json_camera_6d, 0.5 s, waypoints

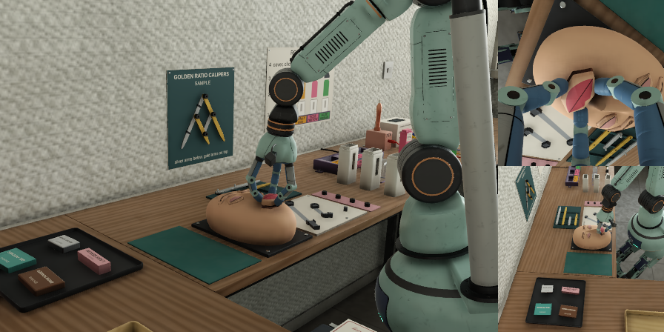R 48 68 1177, -13 94 32, -73 -31 61, 31, tips 0 -24 146, 21 11 146, -20 11 146. Camera 466, 3 -97 -26
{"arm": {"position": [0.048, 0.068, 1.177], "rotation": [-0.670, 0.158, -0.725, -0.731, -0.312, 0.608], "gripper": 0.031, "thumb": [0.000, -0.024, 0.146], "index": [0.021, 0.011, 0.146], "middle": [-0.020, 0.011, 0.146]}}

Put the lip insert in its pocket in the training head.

{"arm": {"position": [0.047, 0.075, 1.179], "rotation": [-0.670, 0.158, -0.725, -0.730, -0.313, 0.607], "gripper": 0.017, "thumb": [0.000, -0.018, 0.144], "index": [0.016, 0.007, 0.144], "middle": [-0.016, 0.007, 0.144]}}
